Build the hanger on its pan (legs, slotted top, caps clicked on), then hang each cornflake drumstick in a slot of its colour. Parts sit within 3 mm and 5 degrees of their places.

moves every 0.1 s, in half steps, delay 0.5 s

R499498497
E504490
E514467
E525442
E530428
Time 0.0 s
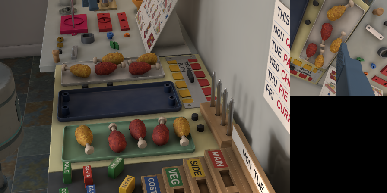C531 R439659685500600500462500592090e373556628

E526438
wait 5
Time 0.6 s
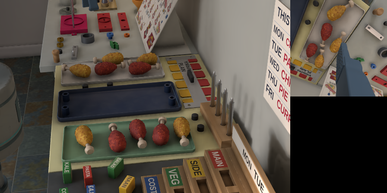C531 R439659685500600500462500592090e373556629

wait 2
R509498489501500498460
R524500478501500498460
R549504460502500496460
R573508444503500493460
R592510430504500491463
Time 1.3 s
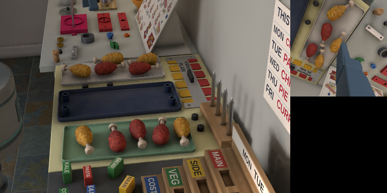C531 R439659685500600500462500592090e373556629

R601508423504500491500
R605508420504500491500
R605510420505500489500
R605510420503500488500
R604510422503500488500
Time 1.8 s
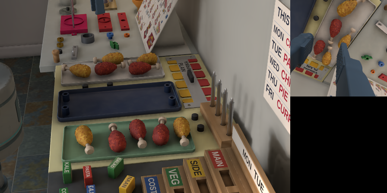C531 R451661677504600502462500592037e377557627

R604510422503500488500
R605510420503502488500
R605510420503500488500
R603508424503500488500
R596506429503500488500
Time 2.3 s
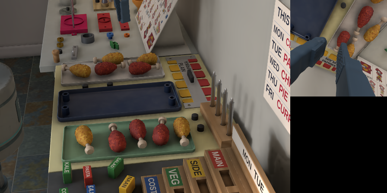C531 R478664657511599505461500592024e388560622

R585504436502500490500
R562502454503500493500
R538498470
R515496489
R503496497499502497500
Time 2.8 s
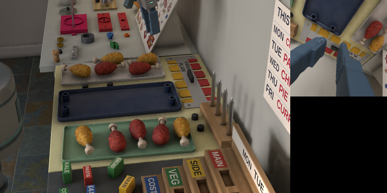C531 R505667637519598508461500592024e403568615

hold
hold
hold
hold
R495496502
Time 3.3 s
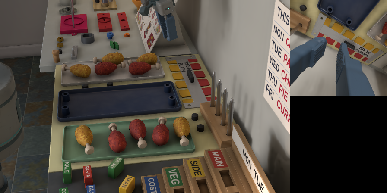C531 R517668628523597510461499592024e412575611

R494494504
hold
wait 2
R507500492501500498500
R521502480
R548506461502500494500
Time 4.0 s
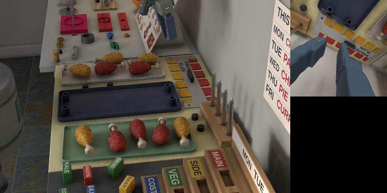C531 R517667628524597510462500593024e412575611

R571508447503498493500
R588510432504498491500
R595510427504500491500
R596502427502500490500
R589494433502500490500
R575492445502500490500
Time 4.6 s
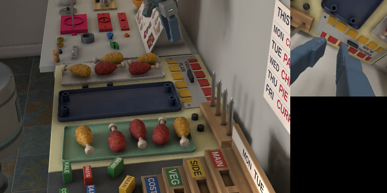C531 R522668624525596510462500592024e415577609

R557498457501500492500
R535510473500500494500
R515518489
R503514497
hold
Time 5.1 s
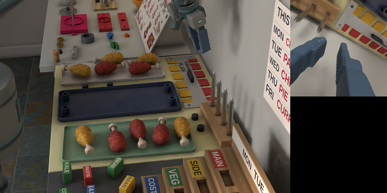C531 R546670607531594513461500592024e431597600

hold
hold
hold
hold
R493496501
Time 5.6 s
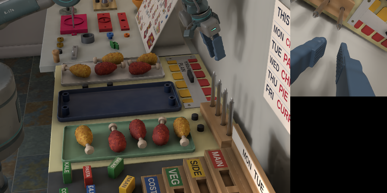C531 R555673600535593514461500592024e437610597

hold
R493496501
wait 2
R495512502
R493530501
R493554501
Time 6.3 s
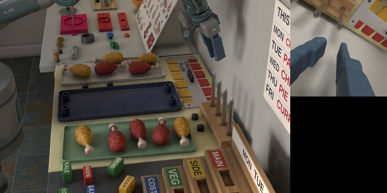C531 R555673600535593514461501592024e437609597

R494568499
R496578500
R496576500
R496562500
R496540500
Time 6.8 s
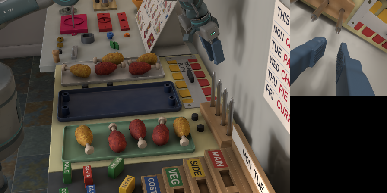C531 R554678600535593514461501592024e437609597

R496518500
hold
hold
R497496501500500500476
R498496499
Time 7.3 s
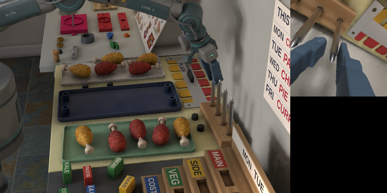C531 R555697600535593514461501592024e439615597

hold
hold
hold
hold
hold
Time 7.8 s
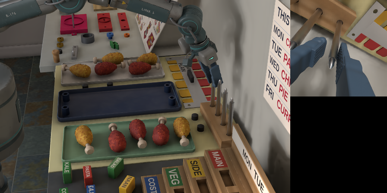C531 R555698600535593514461500592016e439616596

hold
R496494500
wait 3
R497482501
R496464500
R494440504
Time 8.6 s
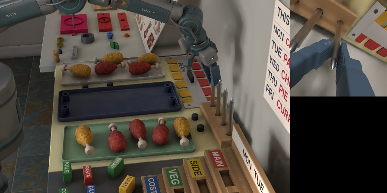C531 R555698599535593514461500592013e439616596

R487432510
R474448526
R453478543
R434506568
R419516583
R412514591500502500500
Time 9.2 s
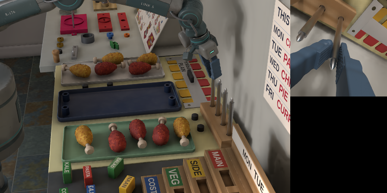C531 R554690600535593514461500592013e438613596

R408500594
R409484594502500501500
R411474591
R423478576
R441490560
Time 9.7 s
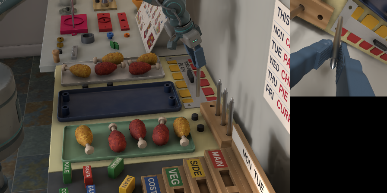C531 R541688614535592514461501592013e430595603

R465510537
R484520517
R493518506
hold
hold
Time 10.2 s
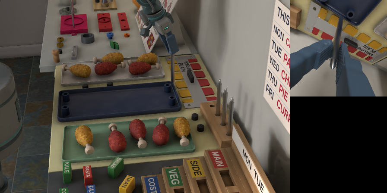C531 R520685636536592514462501592013e416578613

hold
hold
hold
R498498499
R499498497
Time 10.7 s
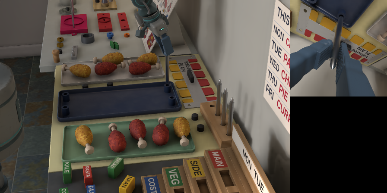C531 R517689640535592515462500592013e414578616

hold
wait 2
R497508503
R496518505
R498528506
R499530502
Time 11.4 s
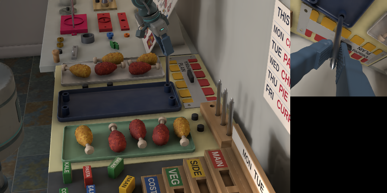C531 R517689639535592515462500592013e415578616

R497534501
R498532499
R496518500
hold
R496500500
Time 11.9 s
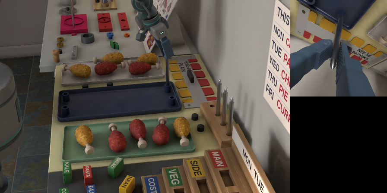C531 R517693640535592515462500592013e416579616

hold
R497500501499500502510
R497500501500500500509
hold
hold
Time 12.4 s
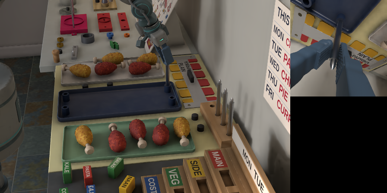C531 R517698640536592515462500592013e418582617

R496496498
hold
hold
hold
R497484503
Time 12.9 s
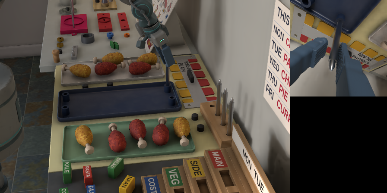C531 R517699640536592515462500592022e419582617

R496466505
R497436503
R498416499502502501500
R511410489506504502500
R526426474513508505500
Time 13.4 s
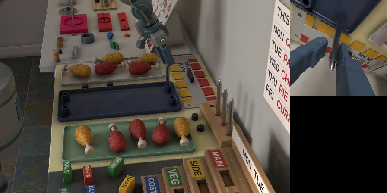C531 R517699640536592515462500592022e418582617

R551454451522514511500
R572478430527522514500
R583492412521532513500
R582496404510538511500
R578494401499542506500
